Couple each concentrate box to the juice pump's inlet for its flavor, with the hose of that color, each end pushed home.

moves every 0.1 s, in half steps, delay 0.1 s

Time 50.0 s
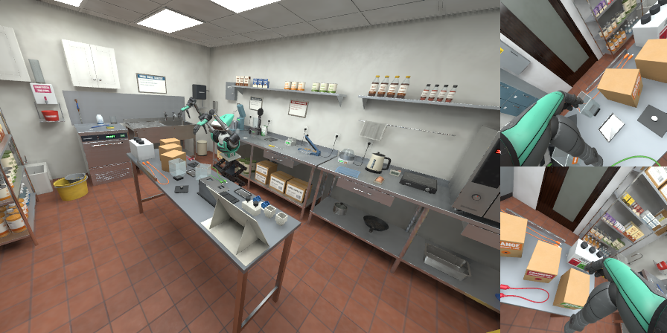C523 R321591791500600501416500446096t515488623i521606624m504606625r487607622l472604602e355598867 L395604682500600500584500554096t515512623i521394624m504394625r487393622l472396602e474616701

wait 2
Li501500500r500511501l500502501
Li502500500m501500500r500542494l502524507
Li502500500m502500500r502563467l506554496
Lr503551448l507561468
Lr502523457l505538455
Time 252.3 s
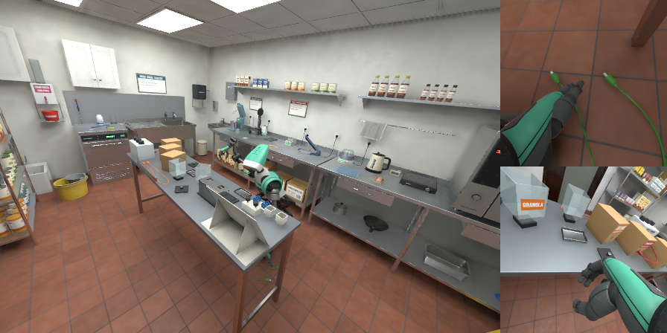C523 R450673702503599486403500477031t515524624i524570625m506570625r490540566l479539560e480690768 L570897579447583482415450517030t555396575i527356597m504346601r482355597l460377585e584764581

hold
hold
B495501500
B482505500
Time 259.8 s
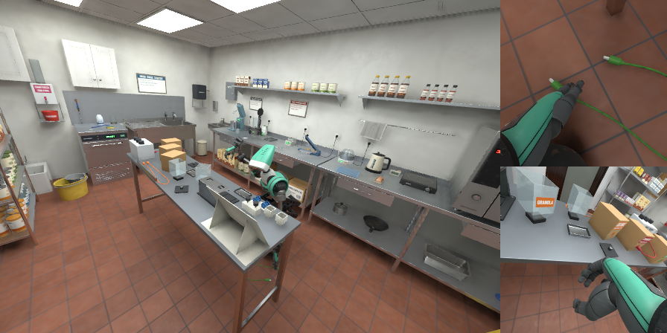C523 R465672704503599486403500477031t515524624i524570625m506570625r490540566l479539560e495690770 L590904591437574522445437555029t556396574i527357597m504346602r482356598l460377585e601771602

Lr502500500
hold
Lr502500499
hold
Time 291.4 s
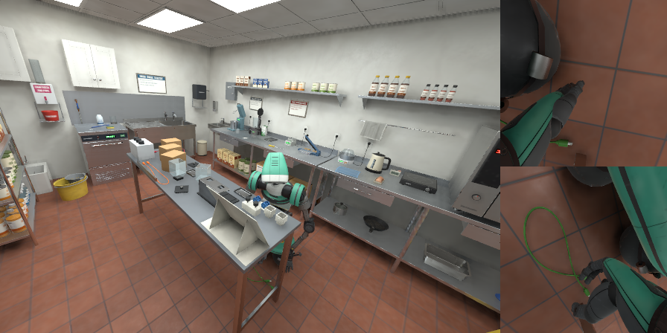C523 R563873559493567426537570561044t515518624i524576625m506576625r490540566l478539559e517770627 L636892546504560420504420440030t556396575i527356597m505347602r482355597l460377585e659764569

hold
hold
hold
L500498500t516511504i499502502m500501501
Lt530540518i497506505m499504502r501502502l501500500
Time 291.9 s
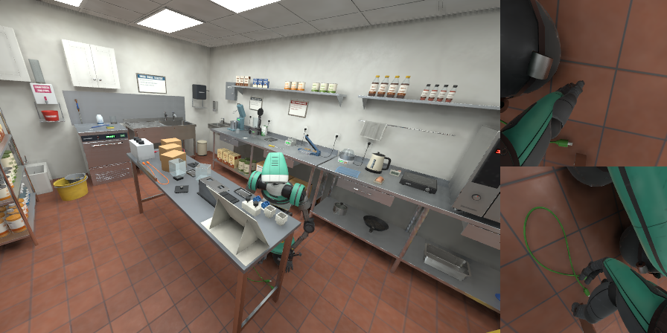C523 R563873559493567426537570561044t515518624i524576625m506576625r490540566l478539559e517770627 L636892546504560420503420440030t556397575i527356597m505347602r482355597l460377585e659764569

Lt520574534i495509508m499514506r503507505l504499500
Lt484597537i495511508m499520505r504508505l507498499
Lt440598518i497508505m500513502r504508503l508498499
Lt438568500m500505499r502504501
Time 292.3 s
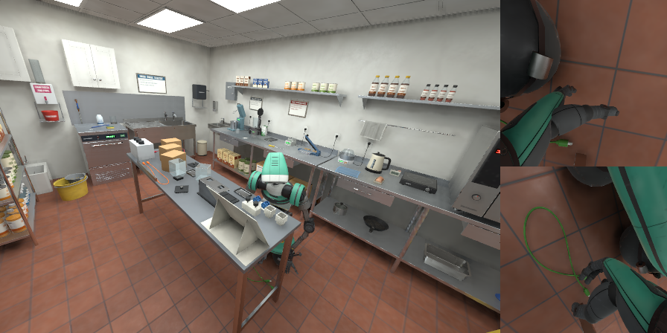C523 R563873559493567426537570561044t515518624i524576625m506576625r490540566l478539559e517770627 L636892546504560420503420440096t570483615i521368606m504365609r486363603l465376584e659764569

Lm500503499r501503501
Lt484514491r500503501
Lt498506494
Lt496503496
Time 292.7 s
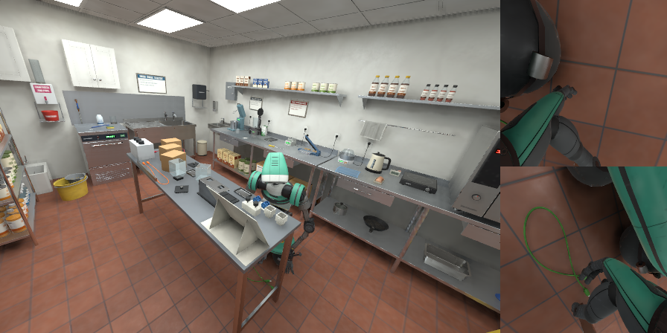C523 R563873559493567426537570561044t515518624i524576625m506576625r490540566l478539559e517770627 L636892546504560420503420440096t517534609i521370607m504369608r487368604l470377586e659764569

Lt498501498 B500501498
B499502491
B498504481
B497506471
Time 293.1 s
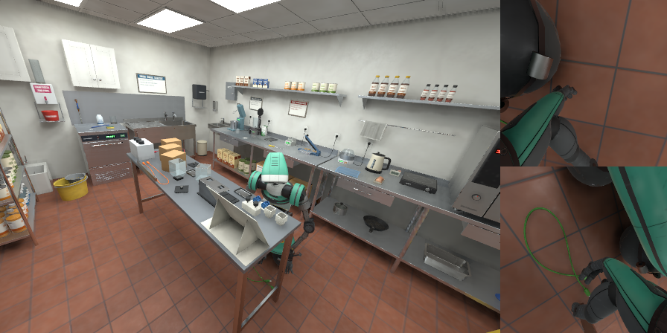C523 R562873559492567427538570560044t515518624i524576625m506576625r490540566l478539559e518770627 L635892545503560420502420440096t515536606i521370607m504370608r487369604l470377586e659764569

B496509461
B495511451
B494513442
B494514435
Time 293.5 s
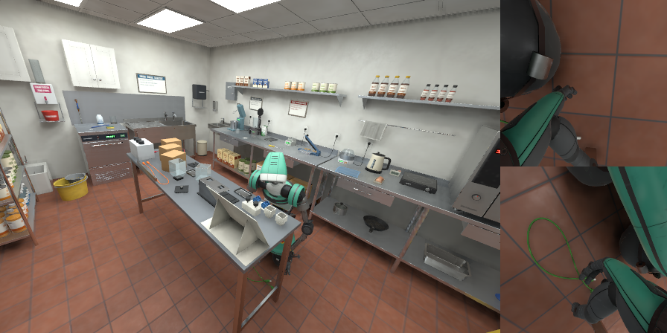C523 R556873564483567428545570555044t515518624i524576625m506576625r490540566l478539559e520770636 L627892541493560421495420440096t515536606i521370607m504370608r487369604l470377586e654764562

B494515429
B493517424
B493518420
B492519416
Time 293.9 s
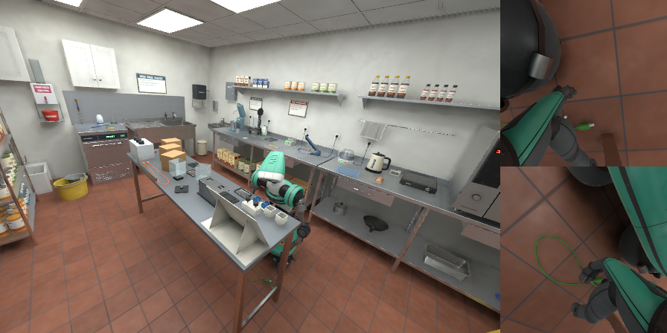C523 R547873573469567433556570545044t515518624i524576625m506576625r490540566l478539559e526770651 L611892537477560424483420442096t515536606i521370607m504370608r487369604l470377586e643764552

B492519415
B492519414
B493518416
B493518418
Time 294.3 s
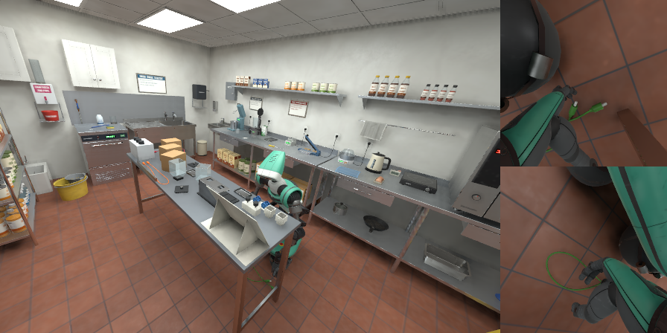C523 R539873587453567442565570530044t515518624i524576625m506576625r490540566l478539559e537770667 L593892536459560431469420448096t515536606i521370607m504370608r487369604l470377586e627764543

B493517422
B493516427
B494515433
B494513440
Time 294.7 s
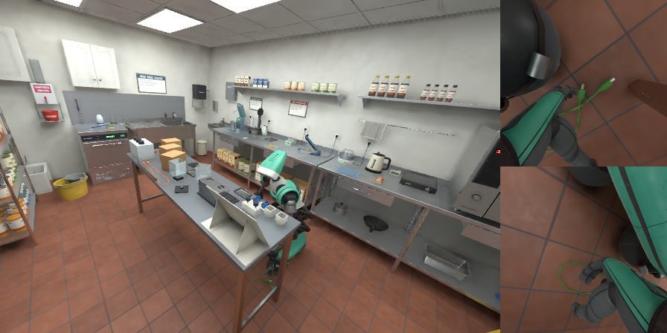C523 R535873601442567454570570515044t515518624i524576625m506576625r490540566l478539559e550770679 L576892539446560442459420456096t515536606i521370607m504370608r487369604l470377586e611764539

B495511448
B496509457
B497507467
B498505477
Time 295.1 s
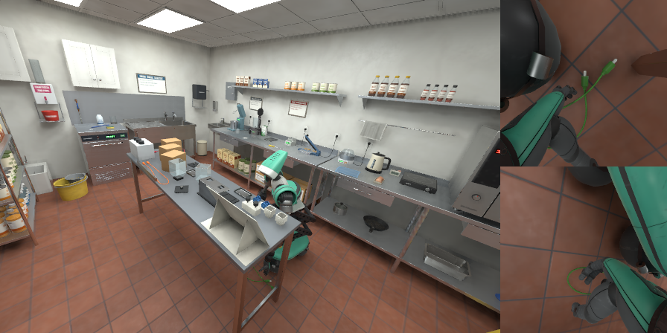C523 R533873610436567463571570505044t515518624i524576625m506576625r490540566l478539559e561770686 L565892543438560450453420462096t515536606i521370607m504370608r487369604l470377586e599764538

B498503487
hold
hold
hold
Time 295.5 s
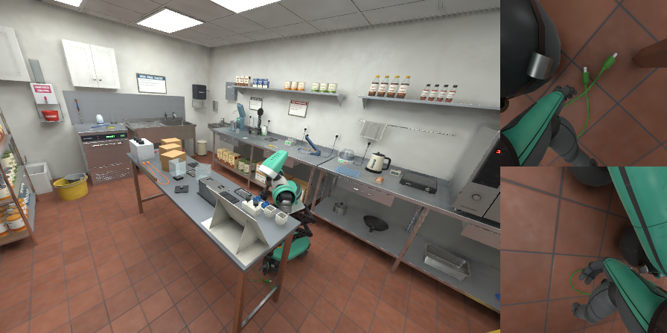C523 R533873612435567465571570503044t515518624i524576625m506576625r490540566l478539559e565770687 L563892544436560452452420464096t515536606i521370607m504370608r487369604l470377586e596764538

L494522499502504502500
L490544499504506502500
L492548501504506502500
L498540500
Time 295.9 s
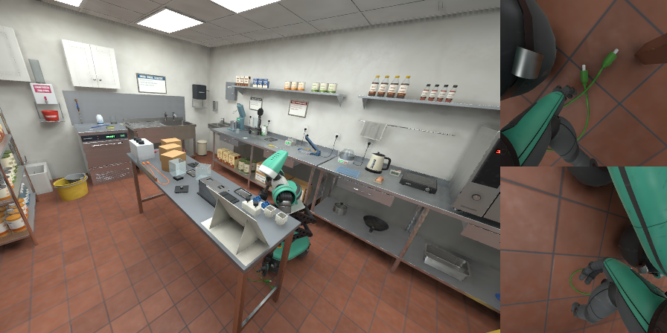C523 R533873612435567465571570503044t515518624i524576625m506576625r490540566l478539559e565770687 L562897544434560455452420464096t515536606i521370607m504370608r487369604l470377586e595767543

L500528498
L498518498
L496508496
L494504495
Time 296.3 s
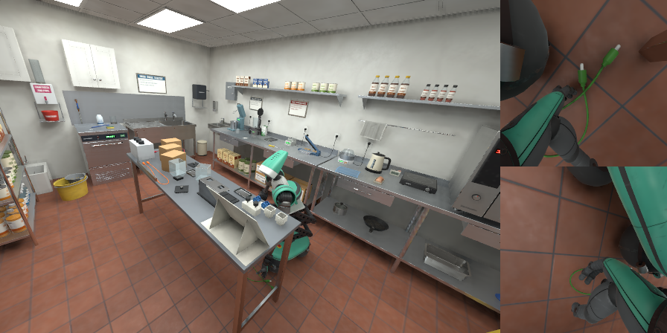C523 R533873612435567465571570503044t515518624i524576625m506576625r490540566l478539559e565770687 L561903543433560456452420464096t515536606i521370607m504370608r487369604l470377586e592771555

L490502495498500502500
L490500495
hold
hold
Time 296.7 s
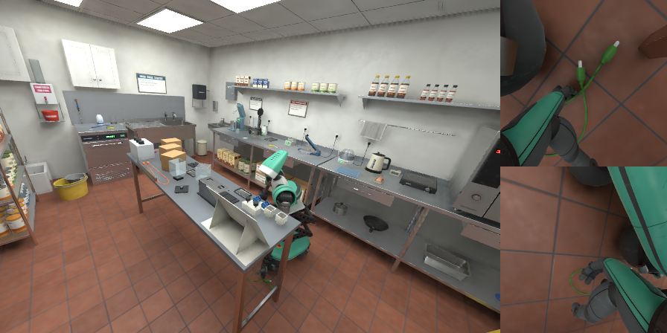C523 R533873612435567465571570503044t515518624i524576625m506576625r490540566l478539559e565770687 L560903542433559455453419464096t515536606i521370607m504370608r487369604l470377586e590772559

hold
hold
L500502500
hold
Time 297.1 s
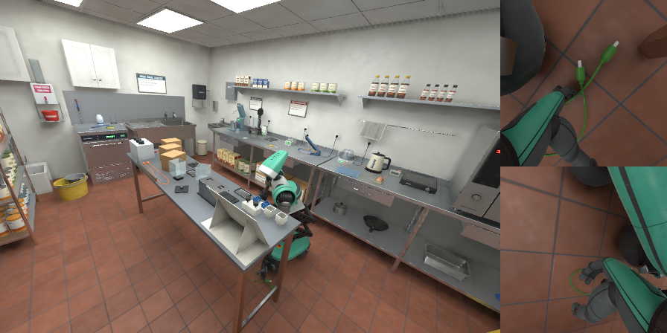C523 R533873612435567465571570503044t515518624i524576625m506576625r490540566l478539559e565770687 L560903542433559455452419465096t515536606i521370607m504370608r487369604l470377586e590772559

L500502500e489502525
Le489502525
hold
hold
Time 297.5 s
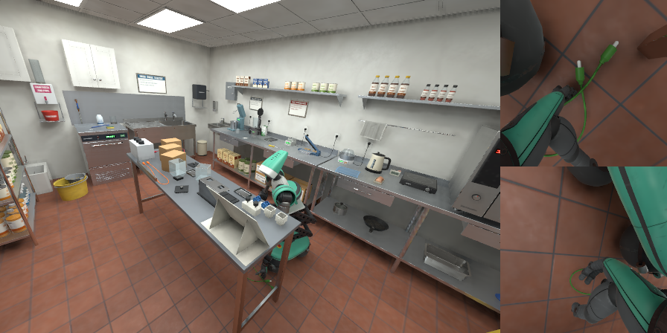C523 R533873612435567465571570503044t515518624i524576625m506576625r490540566l478539559e565770687 L560903542433559455453419465096t515536606i521370607m504370608r487369604l470377586e588772564

hold
L498500500t500495505i500506505m500506505r500506505l502506506
L494498499500500502500t500489509i500512509m500511509r500512509l502511511
L490496499498500504500t500489509i500512510m500512510r500512510l501512511e503500490
L488494497495500506500t500491507i500512509m500512509r500512509l500511509e505500488
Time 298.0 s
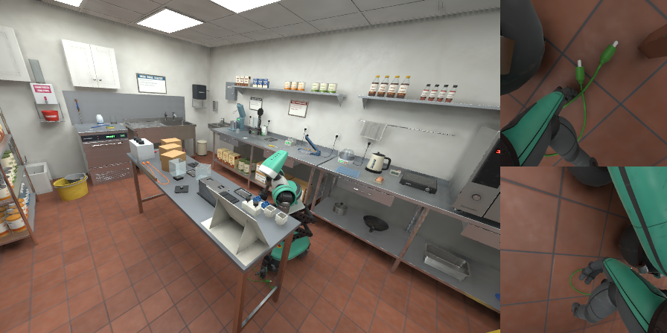C523 R533873612435567465571570503044t515518624i524576625m506576625r490540566l478539559e565770687 L559903542433559455453419464096t515532611i521376612m504375613r487375609l472384593e588772564

L486492495493500507500t500494504i500512508m500512508r500511508l500510507e505500488
L480488496493500511500t500495502i500514507m500512506r500513506l500510506e508498485
L476482496491500513500t500496502i500514505m500513504r500513504l500509505e510498477
L472476495488500517500t500495503i500512503m500512502r500512502e513496473
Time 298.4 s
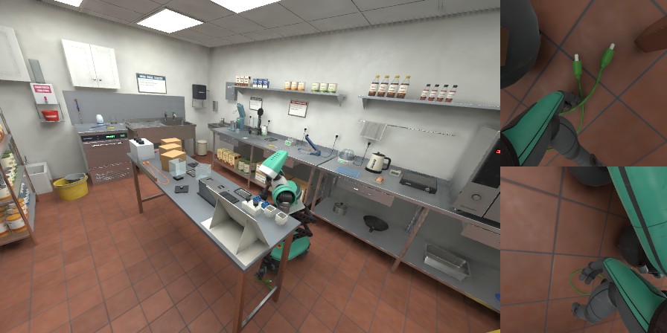C523 R533873612435567465571570503044t515518624i524576625m506576625r490540566l478539559e565770687 L556902541430553453457416468096t515521618i521391623m504390623r487390620l472397603e589772562

L470468495488500521500t500492505i500509501m500510501r500511501l501505502e519494472
L468460495486500523500t500493504i500510500m500511500r500512500l501508503
L463450492481500526500t500490503i500511500m500512500r500511500l501509503
L464444494479500530500t500488502i500511500m500512500r500511500l500510502
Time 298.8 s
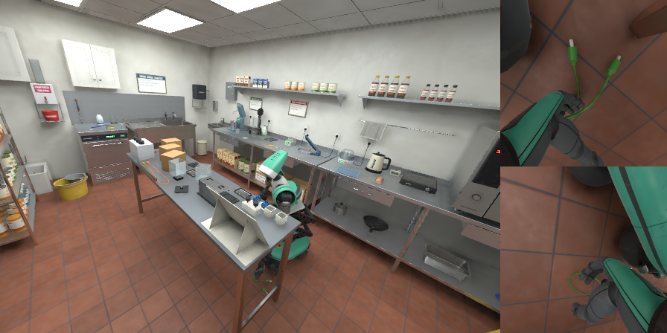C523 R533873612435567465571570503044t515518624i524576625m506576625r490540566l478539559e565770687 L550895540424539449469408476093t515514622i521406626m504405625r488405622l472406607e593771556

L464438496479500532500t500487501i500511500m500512500r500512500l500512501
L466434496479500530500t500490500i500511500m500512500r500512500l500511500
L466430494479500528500t500492499i500512500m500512500r500512500l500510500
L468432497481502528500t500490500i500507500m500511500r500507500l500503500
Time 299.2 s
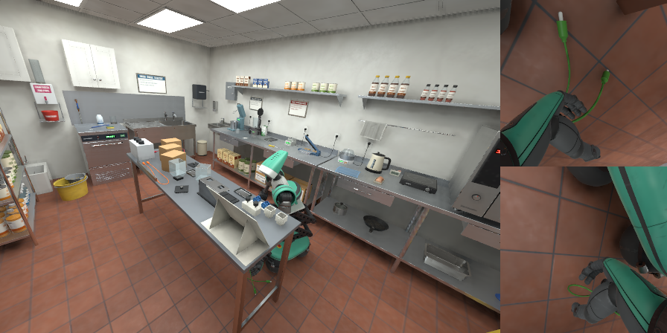C523 R533873612435567465571570503044t515518624i524576625m506576625r490540566l478539559e565770687 L542882539418515444489401490064t515499625i521421626m504420626r488420622l473421610e596770551

L472438497483502524500t500489500i500506500m500506500r500505500l500504500
L480450498486500521500t500488500m500504500r500504500
L488470499t500488500r500503500
L496488500t500499500i500502500r500503500l500503500
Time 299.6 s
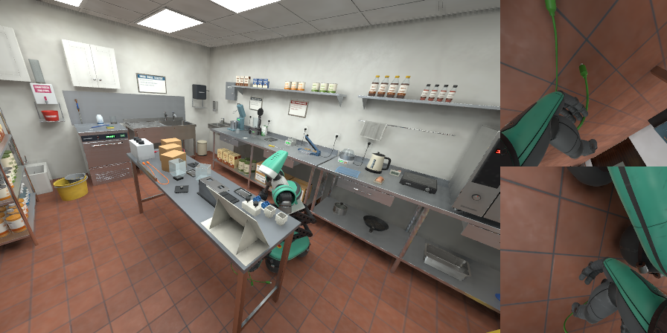C523 R533873612435567465571570503044t515518624i524576625m506576625r490540566l478539559e565770687 L537868538417495444505400502042t515486625i521429626m504429626r488429622l473427610e598768547

Lt500496499i500506499m500504499r500507500l500508500
Lt500497500i501500500m500500499r500499500l500500499
Lt500496500i500500499r500498500l500497500
Lt500492499i500501500m500500499
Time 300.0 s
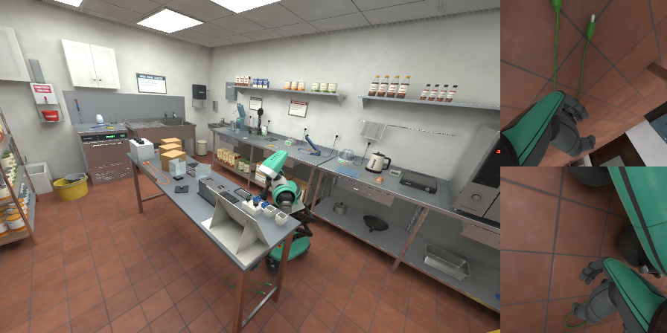C523 R533873612435567465571570503044t515518624i524576625m506576625r490540566l478539559e565770687 L536867538418492444507400503032t515480624i521434625m504432625r488434622l472433609e598768547

Lt500497500i500499500m500499501l500498500
Lm500499501
R500500504502498502500
R495500510504492504500 Li500499500
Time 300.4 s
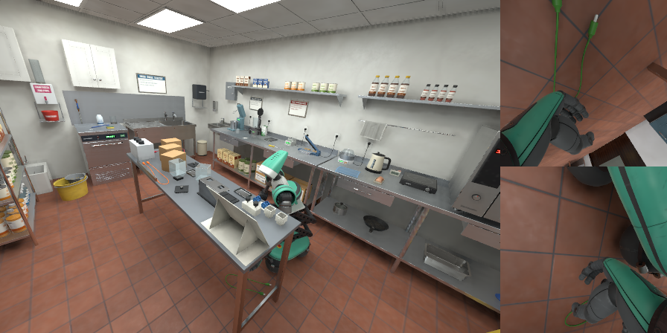C523 R533873612435567465571570503044t515518624i524576625m506576625r490540566l478539559e565770687 L536867538418492444507400503029t515476624i521432625m504431625r488430622l472428609e598768547

R492500517505486509500
R485500527509478513500
R482500534510474517500
R480500536512470519500
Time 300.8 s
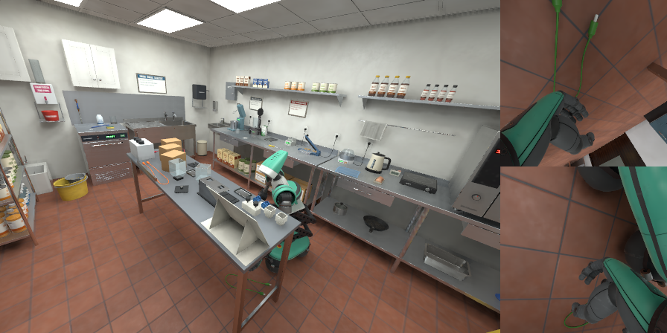C523 R532873615435565461566574512044t515518624i524576625m506576625r490540566l478539559e564769690 L536867538418492444507400503030t515476624i521431625m504430625r488430622l472428609e598768547

R480500538512470519500
R480500538514468520500
R480500540514468520500
R480500538512468519500
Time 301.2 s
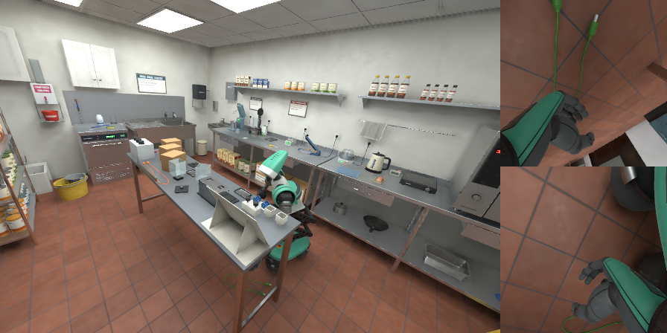C523 R528873622435560452551580531044t515518624i524576625m506576625r490540566l478539559e561768695 L536867538418492444507400503030t515476624i521431625m504430625r488430622l472428609e598768547

R482502538512468519500
R486504539512468519500
R492506539510468517500
R498510542508466515500
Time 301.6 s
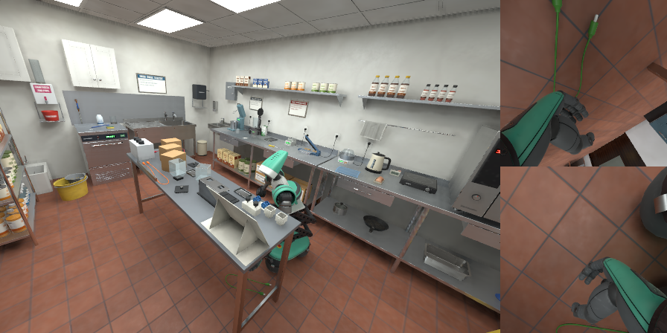C523 R524873630439555443530582548044t515518624i524576625m506576625r490540566l478539559e560766699 L536867538418492444507400503030t515476624i521431625m504430625r488430622l472428609e598768547

R504512541507464515500
R514516542507464513500
R524522541505462509500
R532526542503462506500
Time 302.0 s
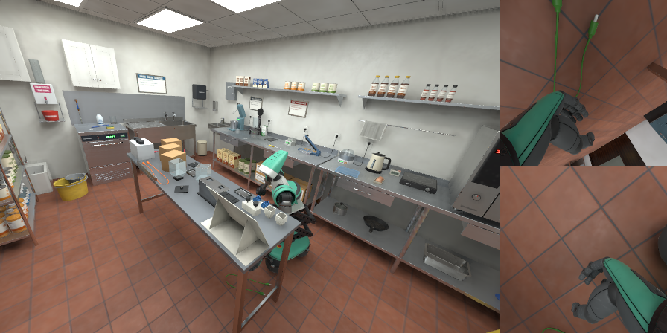C523 R525876638450553432508582557044t515518624i524576625m506576625r490540566l478539559e560765705 L536867538418492444507400503030t515476624i521431625m504430625r488430622l472428609e598768547

R540530540502462504500
R546532539500462502500
R548532537500460500500
R550534539500460500500
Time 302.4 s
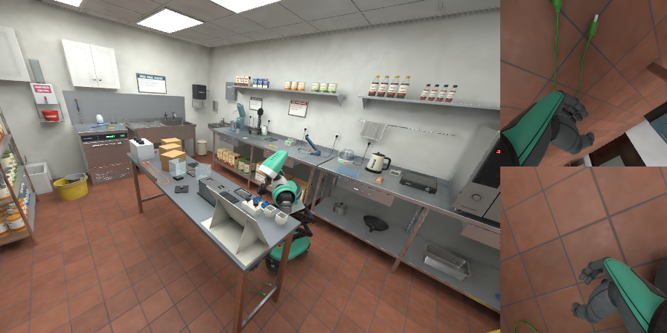C523 R533882645468552421489581558044t515518624i524576625m506576625r490540566l478539559e562764708 L536867538418492444507400503030t515476624i521431625m504430625r488430622l472428609e598768547

R548532537500462500500
R547532533500464500500
R537526526502468500500
R530520523502476500500
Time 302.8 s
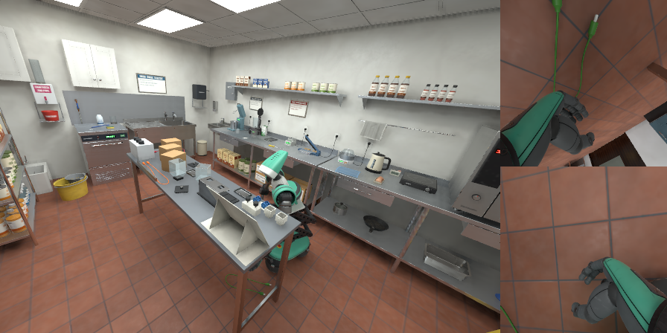C523 R544889652491552415474581552044t515518624i524576625m506576625r490540566l478539559e570766709 L536867538418492444507400503030t515476624i521431625m504430625r488430622l472428609e598768547

R518512516500486500500
hold
R500500502
hold
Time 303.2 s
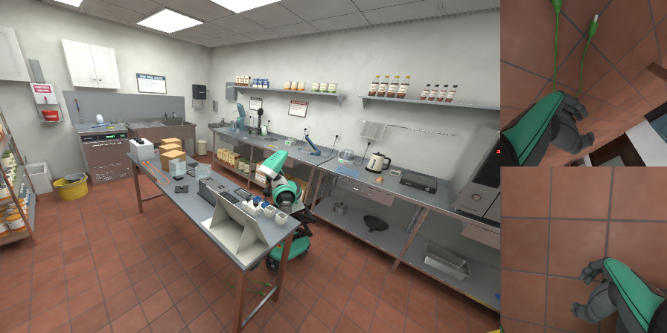C523 R549892656501552415469581549044t515518624i524576625m506576625r490540566l478539559e580769707 L536867538418492444507400503030t515476624i521431625m504430625r488430622l472428609e598768547

hold
R500500500
R500500500
Rt509504501i501510500m500504501r500500501
Rt535522496i504530497m500522502r499500516l501499505
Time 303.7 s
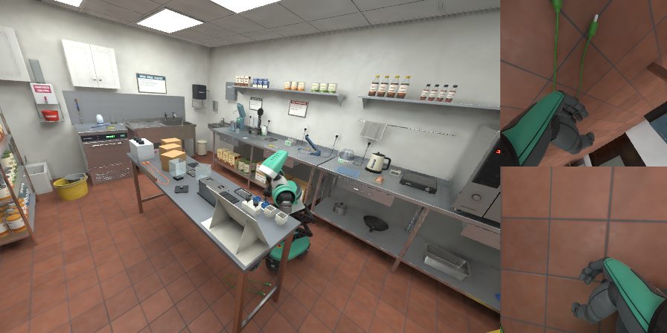C523 R549892656501552415469581549044t515518624i524576625m506576625r490540566l478539559e580769707 L536867538418492444507400503030t515476624i521431625m504430625r488430622l472428609e598768547

Rt551544482i507551484m500552495r496519545l498505526
Rt540562464i508552474m500566479r490568550l487537544
Rt520548468i506537473m499551475r488606509l477581521
Rt503528479i503519482m499528479r491587481l475577496
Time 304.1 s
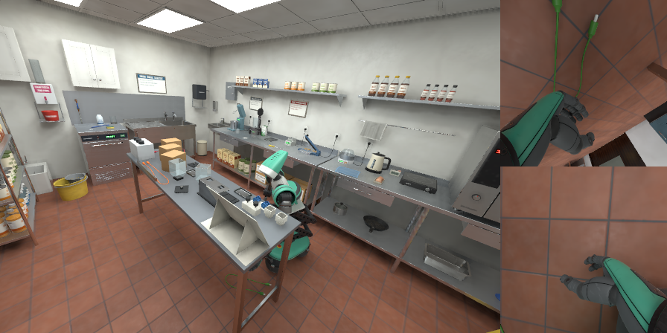C523 R549892656501552415469581549054t567558609i531626612m506627622r486561613l478545588e580769707 L536867538418492444507400503030t515476624i521431625m504430625r488430622l472428609e598768547

Rt500510491i502508491m500512487l480546477
Rt498504497i501503496r499509489
Rt498502499l497504495
Rm500501499 B498499502
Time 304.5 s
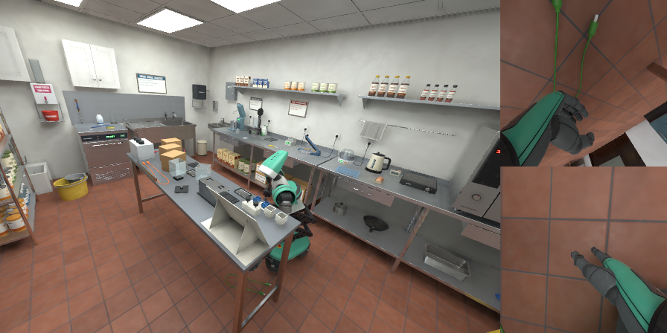C523 R549892656501552415469581549050t570586587i534646593m506656598r477646596l452623583e580769707 L536867538418492444507400503030t515476624i521431625m504430625r488430622l472428609e598768547

B493495513
B485489529
B477483546
B471477559
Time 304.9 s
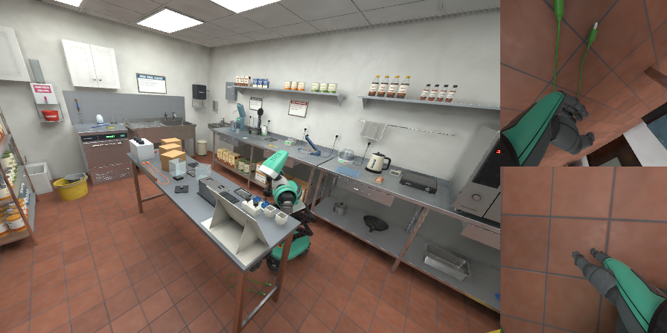C523 R551892655504552415467581548049t569587587i534644596m506657597r477645597l450624582e580769707 L542867537420493441507400503030t515476624i521431625m504430625r488430622l472428609e604768548

B467473568
B466471573
B466472572
B468474568
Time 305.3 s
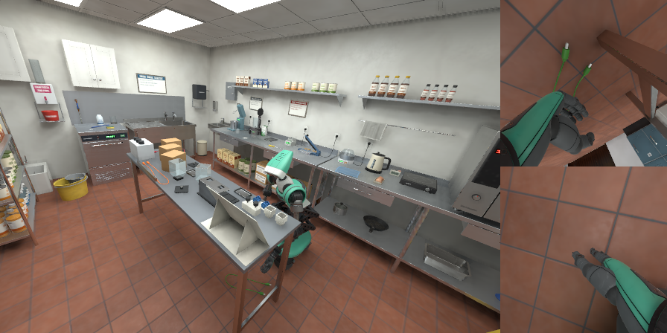C523 R559892653519552417458581541048t569587587i534644597m506657597r477645597l450624582e578769709 L572867535432492427506400504030t515476624i521431625m504430625r488430622l472428609e631768557

B472478559
B478483546
B485489530
B494495514
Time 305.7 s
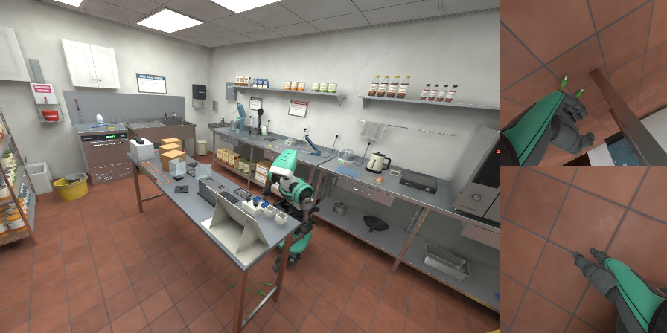C523 R567892651533552421452581533048t569587587i534644597m506657597r477645597l450624582e576769710 L600867537445492417506400506030t515476624i521431625m504430625r488430622l472428609e654768569

B501501508
B507505514
B512509527
B517512540
